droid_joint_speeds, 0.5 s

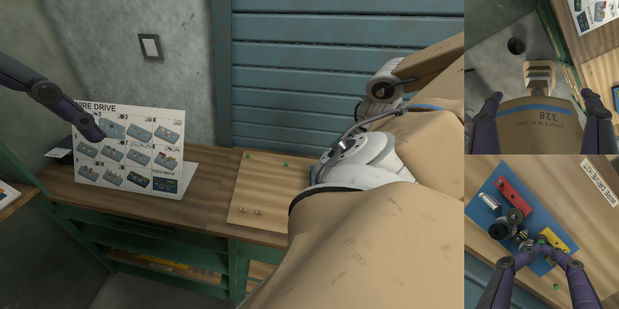R joints 40 136 -85 114 -45 19 13, 26 -625 100, 0 0 -100, 43 90 0, 0, tips 0 -7 146, 0 5 146. L joints 165 -19 -131 63 -2 93 -40, 280 -45 437, 0 0 -100, 0 -100 0, 126, tips 0 75 146, 0 -74 147. Torso joints 515. Base. Head -54 40. Camera 66 -70 544, 45 -62 -65, -81 -58 0

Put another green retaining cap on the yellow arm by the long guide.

[-0.17, -0.10, 0.39, -0.06, -0.14, 0.10, 0.18, 0.83, 0.000, -0.039, 0.005, 0.000, 0.048, 0.007, 0.01, 0.02, 0.00, 0.03, 0.00, -0.01, 0.00, 0.00, 0.000, 0.000, 0.000, 0.000, 0.000, 0.000, 0.000, 0.000, 0.000, 0.000, 0.00, 0.00]
